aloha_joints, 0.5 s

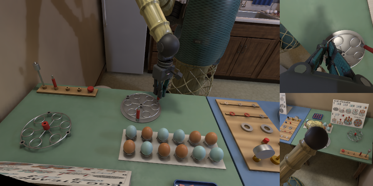R joints 131 23 38 110 -59 -51 -1, 688 -89 75, 0 0 -100, 87 -50 0, 8. Torso joints 531. Base. Camera 1285 32 541, -73 -27 -62, -39 92 6
[2.279, 0.393, 0.658, 1.927, -1.024, -0.893, -0.026, 0.07, 0.531, 0.000, 0.000, 0.000]

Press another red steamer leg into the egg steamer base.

[2.276, 0.391, 0.655, 1.928, -1.028, -0.887, -0.024, 0.00, 0.531, 0.000, 0.000, 0.000]
